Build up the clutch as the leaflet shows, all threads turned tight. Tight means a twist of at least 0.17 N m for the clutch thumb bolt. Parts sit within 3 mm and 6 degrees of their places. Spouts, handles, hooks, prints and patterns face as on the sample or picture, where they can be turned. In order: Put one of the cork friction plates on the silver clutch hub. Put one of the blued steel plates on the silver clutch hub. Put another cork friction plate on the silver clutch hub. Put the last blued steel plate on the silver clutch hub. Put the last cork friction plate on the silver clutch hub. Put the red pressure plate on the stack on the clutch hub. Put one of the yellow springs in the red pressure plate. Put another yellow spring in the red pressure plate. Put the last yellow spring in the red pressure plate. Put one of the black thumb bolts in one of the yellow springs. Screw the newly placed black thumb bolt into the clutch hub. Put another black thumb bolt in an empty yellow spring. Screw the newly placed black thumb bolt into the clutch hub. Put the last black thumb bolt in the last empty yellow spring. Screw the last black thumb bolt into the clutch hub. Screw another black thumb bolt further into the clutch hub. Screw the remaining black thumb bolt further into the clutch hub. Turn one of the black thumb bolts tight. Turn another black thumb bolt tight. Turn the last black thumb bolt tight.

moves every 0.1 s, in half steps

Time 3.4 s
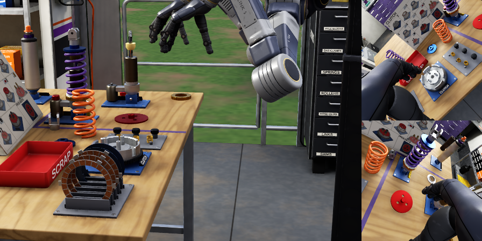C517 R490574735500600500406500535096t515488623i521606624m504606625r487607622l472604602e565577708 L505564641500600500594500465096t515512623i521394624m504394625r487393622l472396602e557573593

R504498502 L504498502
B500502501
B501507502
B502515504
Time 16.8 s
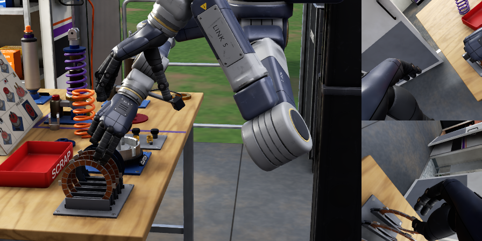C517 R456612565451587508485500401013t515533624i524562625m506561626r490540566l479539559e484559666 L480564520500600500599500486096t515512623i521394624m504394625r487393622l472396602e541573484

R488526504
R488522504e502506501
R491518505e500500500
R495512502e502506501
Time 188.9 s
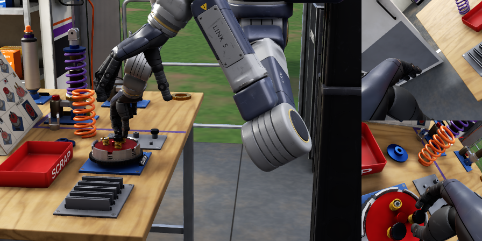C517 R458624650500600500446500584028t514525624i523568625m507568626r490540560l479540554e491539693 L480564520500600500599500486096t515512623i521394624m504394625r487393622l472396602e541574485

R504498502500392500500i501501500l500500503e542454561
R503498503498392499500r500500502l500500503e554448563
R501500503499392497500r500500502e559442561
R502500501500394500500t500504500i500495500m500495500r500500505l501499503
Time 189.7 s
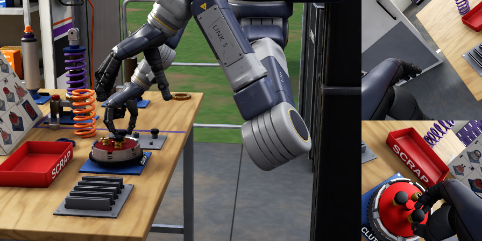C517 R459624651500600500400500490020t514529624i524564625m507564625r490540566l479539560e509523712 L480564520500600500599500486096t515512623i521394624m504394625r487393622l472396602e540574485

R501500498499576502500t502515496i499492498m499493497r500500497l501500497
R501500498499600502500t503517495i499492498l501500497e447570461
R500498500500610500500t504520493i498491497m500493497r500500497l501500497e437562442
R498498499500612500500t504518494r500500497e439558432
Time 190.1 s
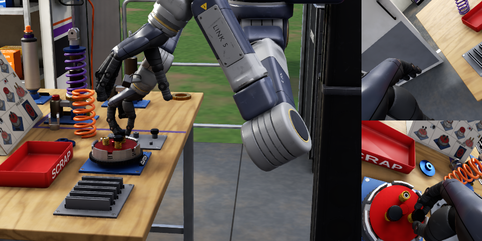C517 R459624651500600499420501560017t514531624i524563625m506562624r490540562l479539556e499536705 L480564520500600500599500486096t515512623i521394624m504394625r487393622l472396602e540574484

R498498499502612501500t504517495m500493498l500500498e445548428
R500498500502612501500t504516495i499492498m500494498r500500497l500500498e456544432
R500498500502612501500t504515496i499493498m500495499l500500498e468542441
R500498500502606501500t503511497i500495499m500496499
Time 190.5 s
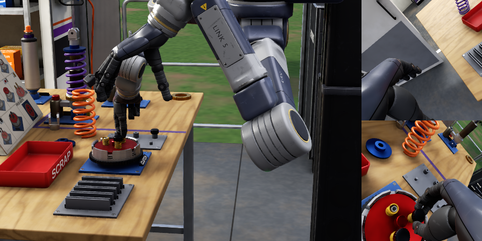C517 R459624650500600500490500600017t513531624i524563625m506562625r490540559l479539553e490547691 L480564520500600500599500486096t515512623i521394624m504394625r487393622l472396602e540574485

R499498502500588500500t501504499i500498499m500499499r500500501l500500501e485524463
R499498502500560500500t500499500i500501500m500500499
R499498502500512500500t500498500i499502500m500502500
R502498501500464500500t501497500i499503500m500503500
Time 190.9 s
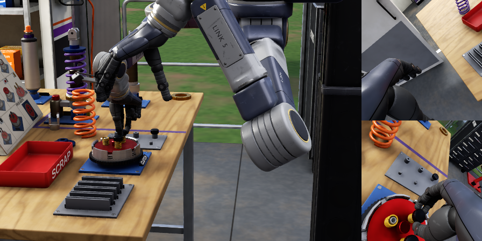C517 R458624650501600500517500599021t513529624i523565625m506564625r490540560l479539555e488550687 L480564520500600500599500486096t515512623i521394624m504394625r487393622l472396602e541574485

R502498501499426502500t500497500i499503500e506466522
R501500503499402502500m500502500
R503500503500394500500i500501500e521450543
R504500502500392500500t501499500i501501500m500502500r500500502l500500502
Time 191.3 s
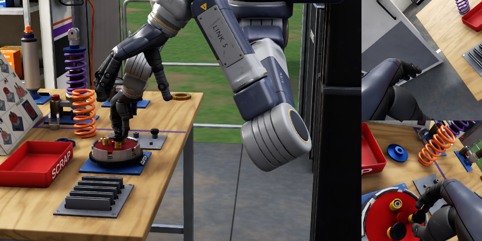C517 R458624650500600500446500584026t513526624i523567625m506567625r490540560l479539555e491541694 L480564520500600500599500486096t515512623i521394624m504394625r487393622l472396602e540574485

R504498502500392500500i501501500r500501504l500500503e541448558
R503498503500392500500t502499500e551442560
R501500503500392500500i500501500r500500503
R501500503498394499500t501503500i500496500m500497500r500500502l500500502e561444551
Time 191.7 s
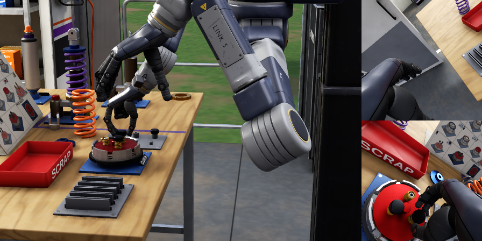C517 R458624650500600500401500517028t515525624i524568625m506568625r491540565l478539558e502530707 L480564520500600500599500486096t515512623i521394624m504394625r487393622l472396602e540574485

R503498503498414499500m500496500
R501498503500442500500i500496500m500496500
R499498502500492500500t500503500i499500500m500497500
R500498500497538501500t500501500i500498500m500499500e487526495
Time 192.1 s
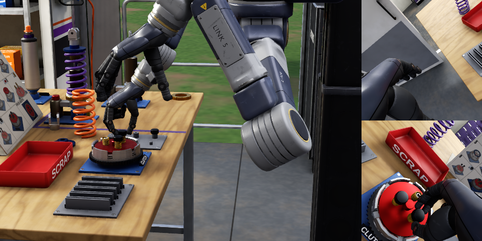C517 R459624651500600500400500491021t515529624i523565625m506564625r491540566l478539559e508523711 L480564520500600500599500486096t515512623i521394624m504394625r487393622l472396602e540574485

R501500498497576501500t501509497i499494498m500496498r499500498l501500499e463546478
R500498500500600500500t502517495i499490497m500493497r500500497l501500497e443556455
R500498500502610501500t503522493i498489496m500491496e436558441
R498498499502610501500t503523492i498488496m500490496r500500497
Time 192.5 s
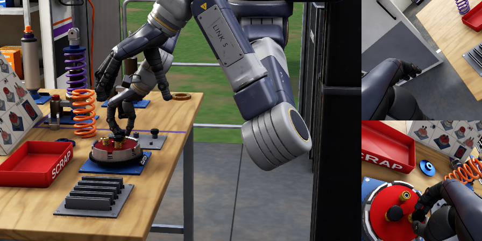C517 R459624651500600499420501560017t514531623i523563625m506562624r491540563l479539556e498534703 L480564520500600500599500486096t515512623i521394624m504394625r487393622l472396602e541574485

R498498499502610501500r500500497l501501498e451560435
R499498502502612501500t504521492i499490496m499491496l501501498e460550438
R499498502502612501500t504519494i499491498m499492497r500500497l500500498
R499498502502608501500t503513496i499494498m500495498l500500499e480544455
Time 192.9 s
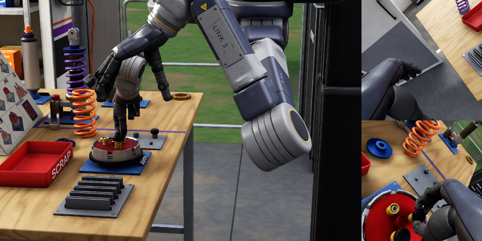C517 R458624650500600500490500599016t514531623i524562625m505562624r491540560l479540554e490546691 L480564520500600500599500486096t515512623i521394624m504394625r487393622l472396602e540574485

R499498502502588501500t501504499i499498499m501498499r499500500e486522466
R500498500500560500500t500499500i500501500m501501500r500500502l500500501
R501498503499512502500t500498500i500502500m500502500
R501498503499466502500t500497500i500503500m500502500e503484510
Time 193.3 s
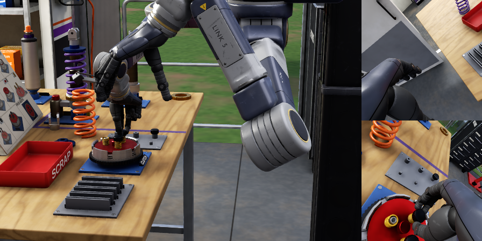C517 R458624650500600500517500599021t513529623i524564625m506565625r491540561l479540555e488550687 L479564520500600500599500486096t515512623i521394624m504394625r487393622l472396602e540574485

R502498501500426500500m500502500e505464519
R502498501500402500500t500498500
R503498503500394500500e521452543
R503498503500392500500t501498500i500501500m500501500r500500502l500500502
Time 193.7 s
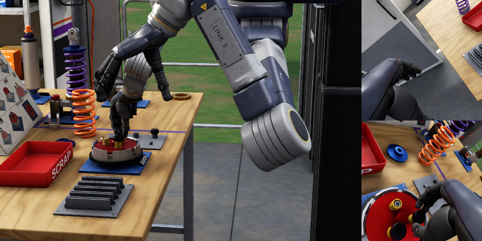C517 R458624651500600500446500584025t513527623i524567625m506566625r491540561l479540555e491541694 L480564520500600500599500486096t515512623i521394624m504394625r487393622l472396602e540574485

R503500503500390500500i500502500m500502500l501499502e541444558
R504500502500392500500l501499502
R504500502498392499500t501499501r500500502l500500502e560444559
R501500503498396499500t501502501i500497501m500497501r499500503l500500503
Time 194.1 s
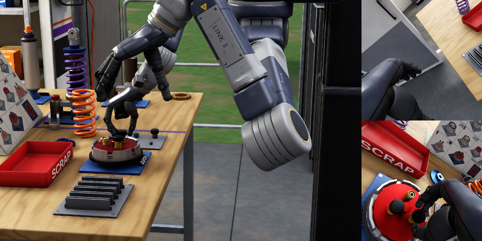C517 R459624651500600500401500517028t514525624i524568625m506568625r491540564l479539558e502529707 L480564520500600500599500486096t515512623i521394624m504394625r487393622l472396602e541574485

R501498503500414500500t501503501m500496501e548452535
R501498503500438500500t501505500i500496500m500496500
R499498502498468499500
Rt501511497i499494498m500495498r500500498l500500498
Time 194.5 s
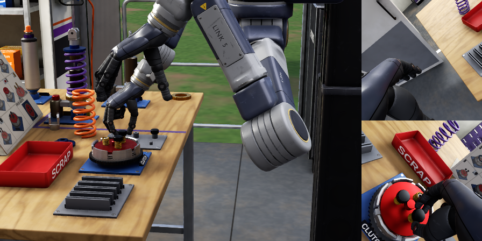C517 R459624651501600500402501478021t515529624i524565625m506564625r490540566l479539560e509521711 L480564520500600500599500486096t515512623i521394624m504394625r487393622l472396602e540574484

R500498500499500502500t502518494i499490497m499492496r500500497
Rt502520493i498490497m499491496l501500497
Rt502520493i498489497m499491496r500500497l501501497
R500498500500504500500t502519494r500500497
